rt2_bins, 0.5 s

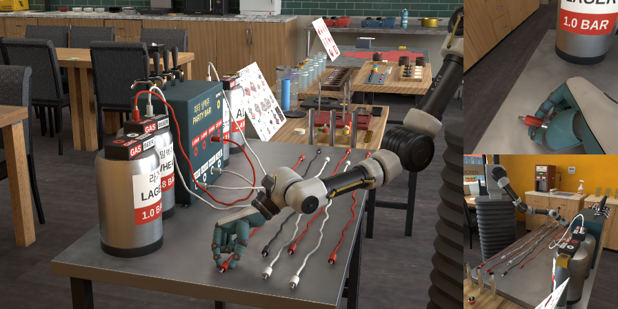R 666 -221 14, 42 43 -80, 71 -70 0, 4, tips 16 33 125, 16 60 126, 7 43 74, -10 40 66, -21 39 59. Base. Camera 1174 837 630, -42 -86 -30, -90 45 0

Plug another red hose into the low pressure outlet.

0 128 128 143 128 128 128 255 128 128 128 128 128 128 128 128 125 128 128 125 129 128 125 128 128 128
